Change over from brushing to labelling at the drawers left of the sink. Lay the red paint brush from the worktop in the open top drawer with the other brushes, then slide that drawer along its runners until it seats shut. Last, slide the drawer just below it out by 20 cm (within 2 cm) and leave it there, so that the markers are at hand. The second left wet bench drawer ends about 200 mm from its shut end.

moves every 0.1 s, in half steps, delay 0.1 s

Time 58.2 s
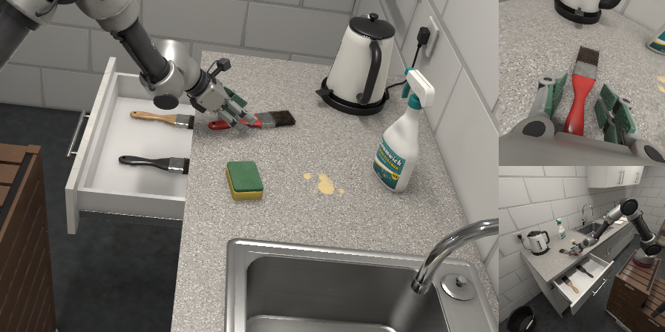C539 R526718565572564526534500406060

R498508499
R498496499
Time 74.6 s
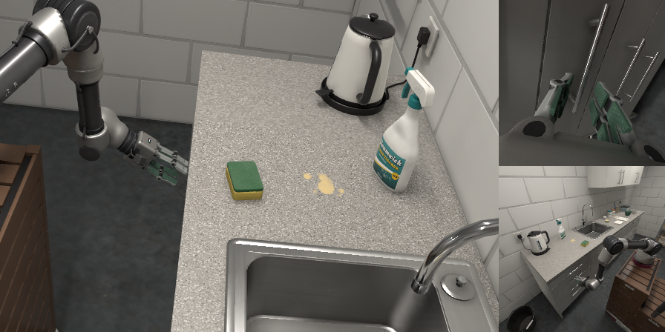C539 R491785584585553500447585500040

R533518499
R528514498
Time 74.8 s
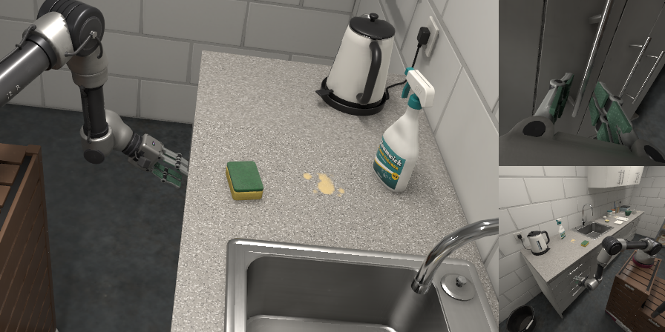C539 R494787584585553500447585500040

R518508498
R510504500
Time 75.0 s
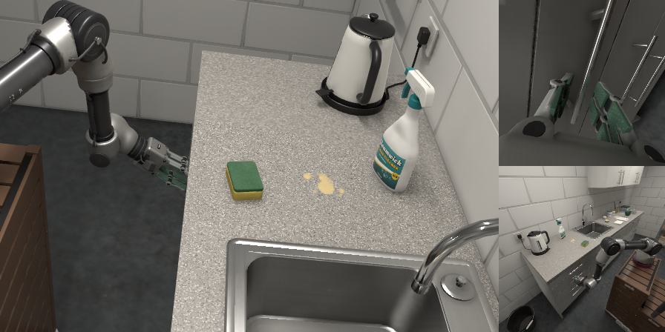C539 R497789584585553500447585500040

R506500499
R501496498
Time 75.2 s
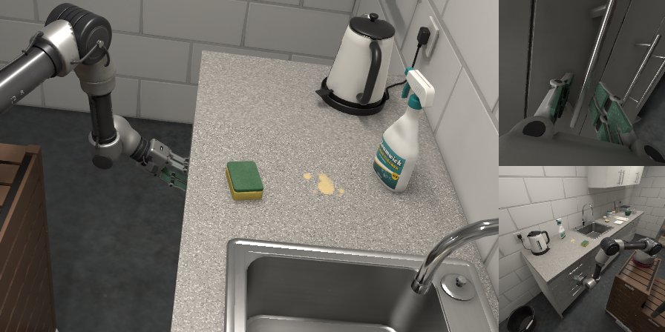C539 R498789584585553500447585500040

hold
R498496499500500500460
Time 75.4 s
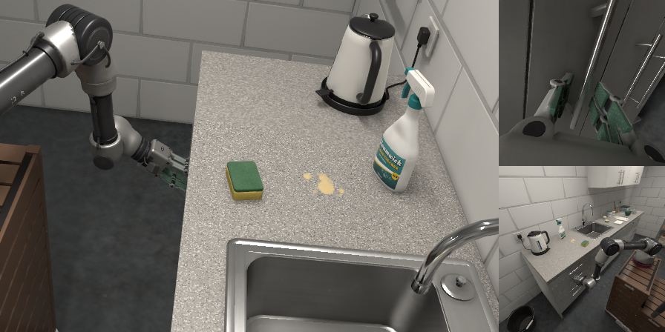C539 R499790584585553500447585500040

hold
R498496499
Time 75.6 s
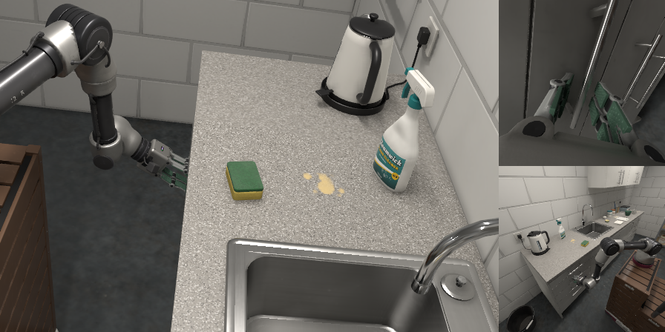C539 R499789584585553500447585500040

hold
hold
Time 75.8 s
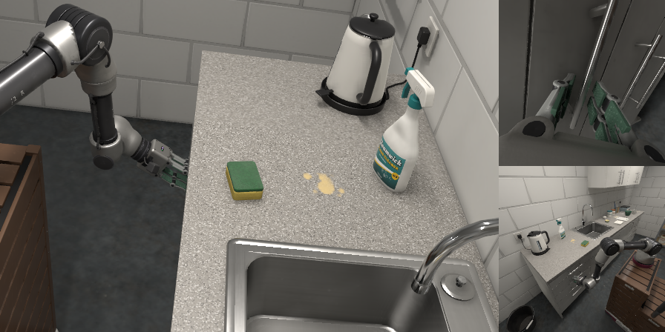C539 R498790584585553500447585500012

R500494500503500500500
R498494499
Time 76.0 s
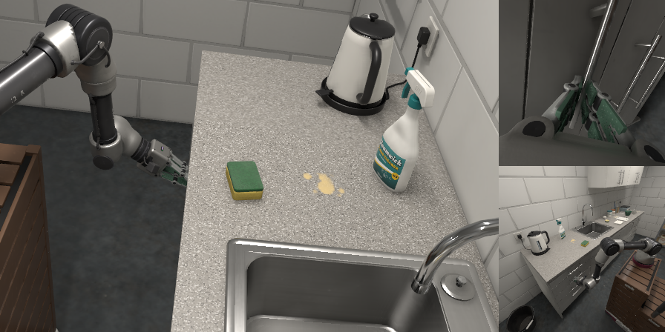C539 R498790584585553500447585500011

R491494499
R478494499
R454494499
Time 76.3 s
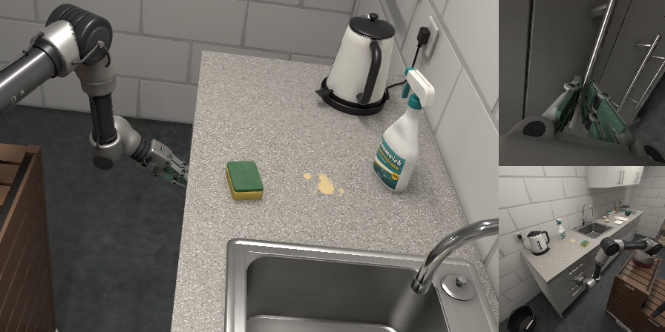C539 R497790584585553500447585499011

R431494500
R410494500
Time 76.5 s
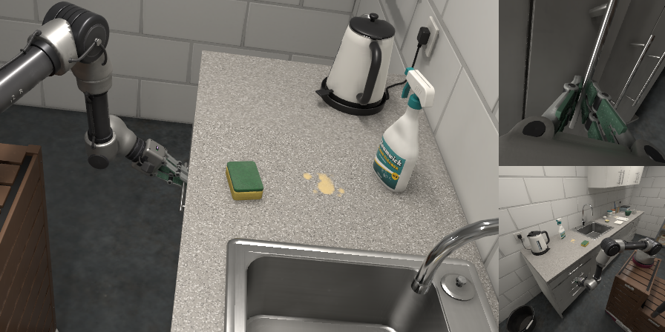C539 R491790584585553500447585500011

R400496500
R394496501
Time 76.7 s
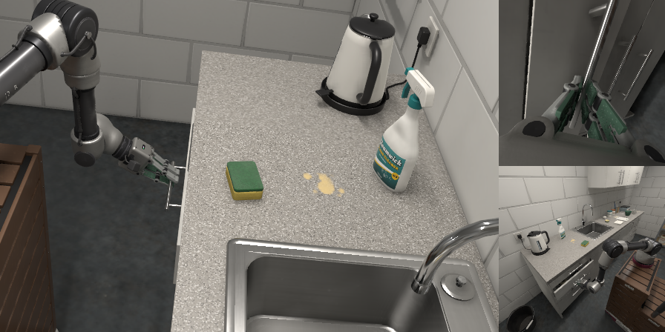C539 R481790584585553500447585500011

R391496501
R396496502
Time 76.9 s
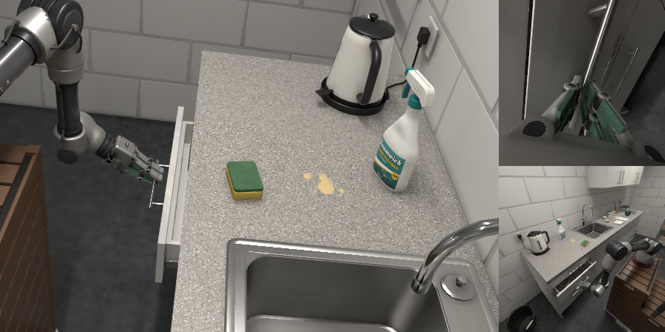C539 R469790584585553500447585500011

R401496501
R416496501
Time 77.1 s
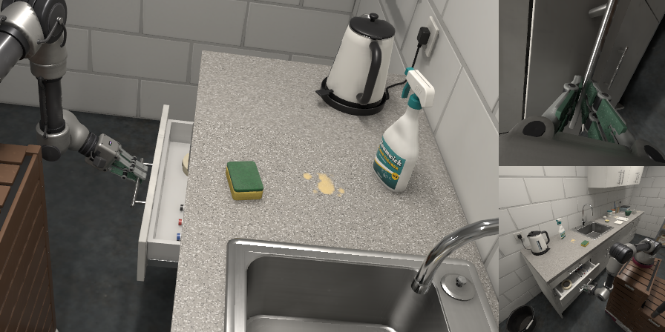C539 R461789584585553500447585499011

R433496501
R454496502
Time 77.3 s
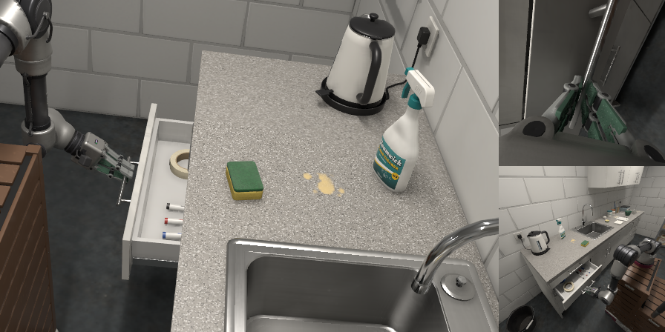C539 R452789584585553499447585499011

R472496502
R484496501
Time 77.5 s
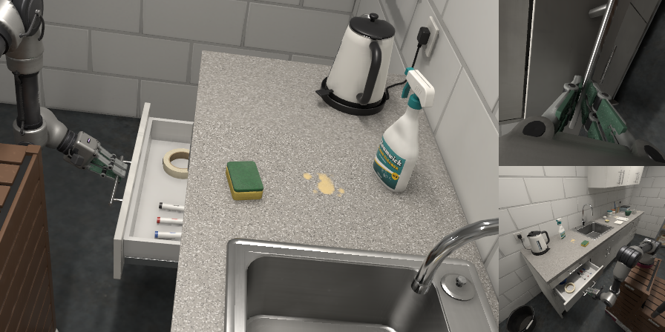C539 R449789584585553499447585499011

hold
hold
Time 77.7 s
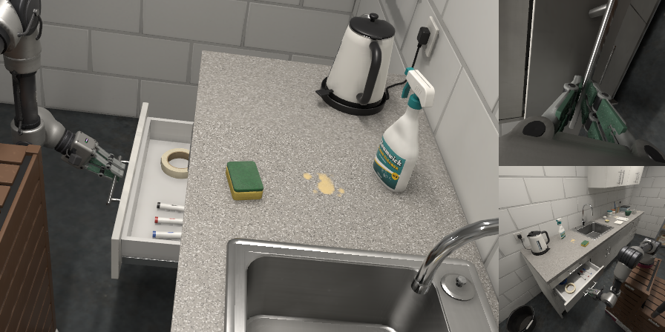C539 R448789584585553500447585499011

hold
R498496499500500500500
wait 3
R498496499500500500529
hold
hold
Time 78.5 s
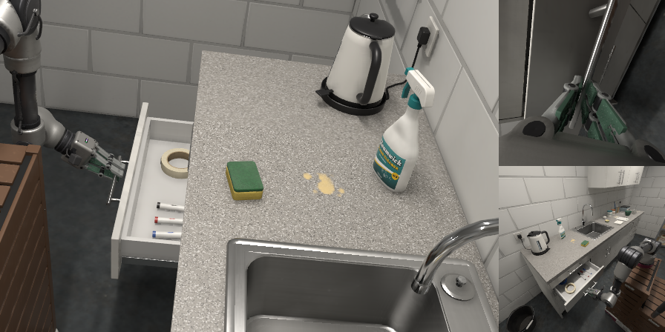C539 R448789584585553499447585499011

hold
hold
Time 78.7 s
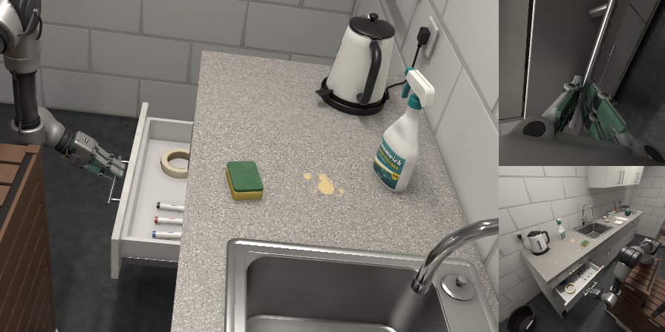C539 R448789584585553499447585499012

hold
hold
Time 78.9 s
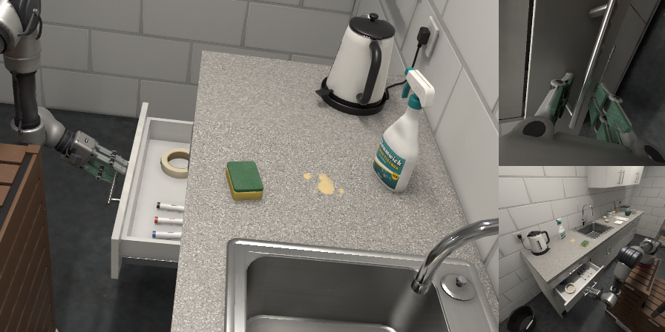C539 R448789584585553500447585499040

hold
R494494498501500498500
R483488500503500500500
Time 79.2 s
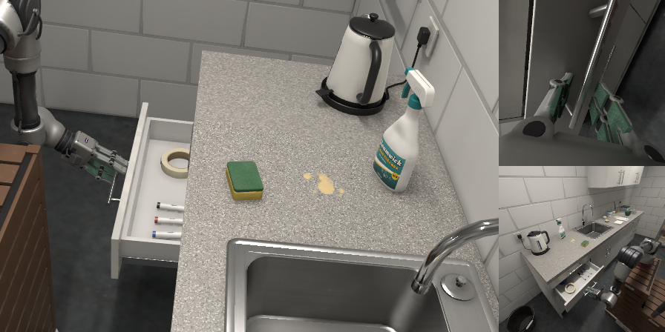C539 R448789584585553499447585499040

R469478502503500500540
R453462501502500501540
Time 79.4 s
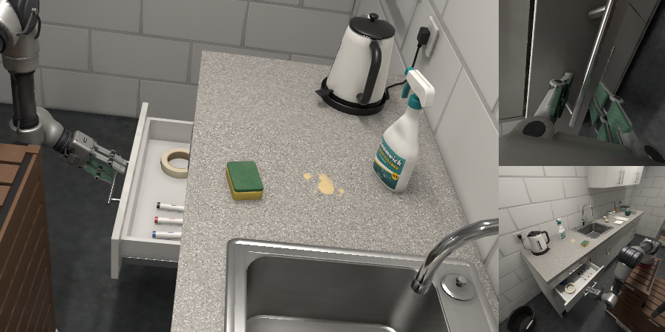C539 R446788584585553500447585500040

R444448500500500500540
R447442499500500500540
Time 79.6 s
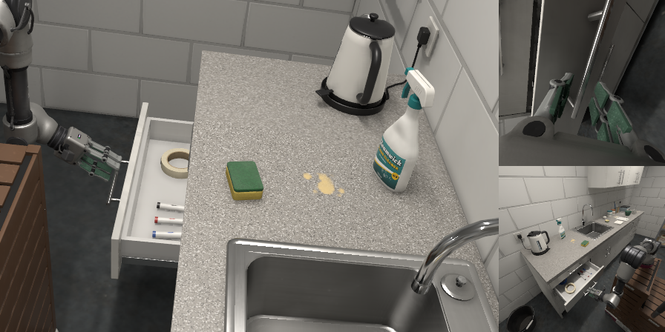C539 R440784584585553501447585500044

R457446499500502500540
R471460499500502500536
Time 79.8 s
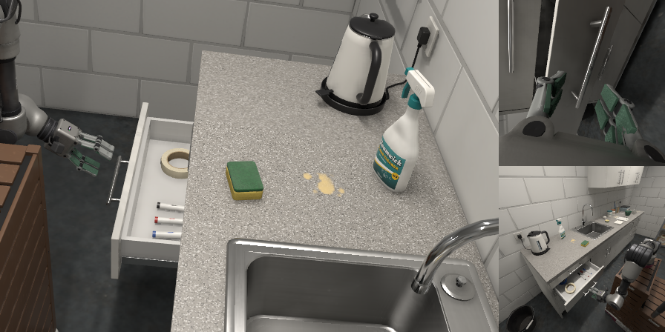C539 R435778584585553501447585500085

R482476497
R492488497
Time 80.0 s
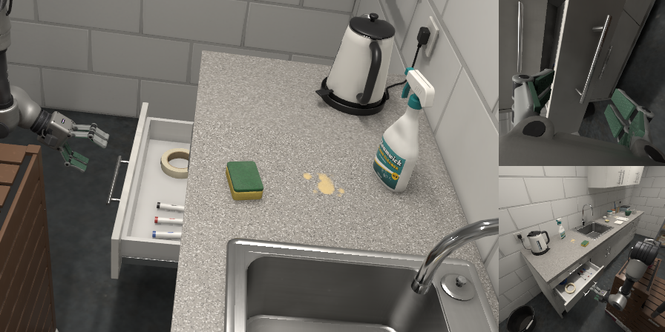C539 R433775584585553500447585501104

hold
hold
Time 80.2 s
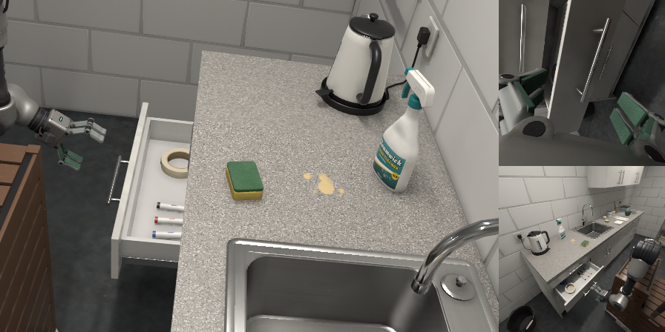C539 R432774584585553500447585501112

hold
hold
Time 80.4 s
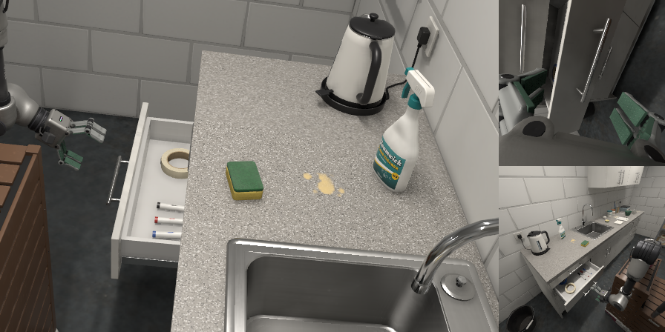C539 R432774584585553500447585501112

hold
R498496499
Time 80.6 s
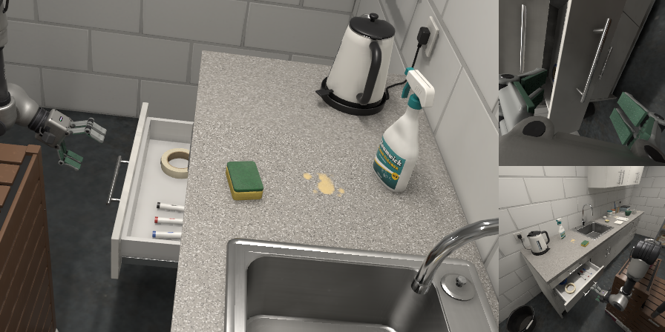C539 R432774584585553500447585501112

hold
hold
